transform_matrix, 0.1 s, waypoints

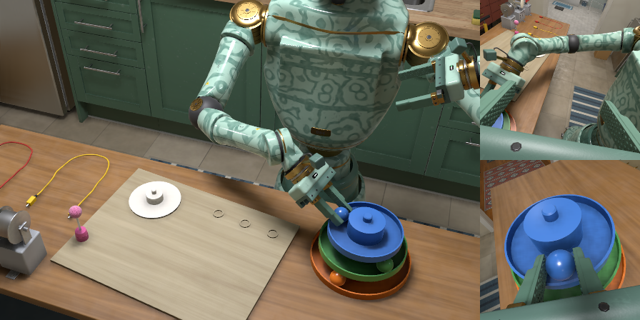R 581 118 115, 25 79 -56, 95 -31 -1, 34. L 399 199 348, 3 -90 -44, -100 -4 1, 110. Camera 1498 162 1043, -72 -22 -65, -29 96 -1
right matrix: 0.180 0.951 0.252 0.581 0.529 -0.310 0.790 0.118 0.829 -0.009 -0.559 0.115; gripper: 0.034
left matrix: 0.030 -0.999 0.032 0.399 -0.438 -0.042 -0.898 0.199 0.898 0.013 -0.439 0.348; gripper: 0.110

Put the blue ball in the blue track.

right matrix: 0.180 0.947 0.267 0.581 0.530 -0.322 0.785 0.118 0.829 0.000 -0.559 0.115; gripper: 0.047
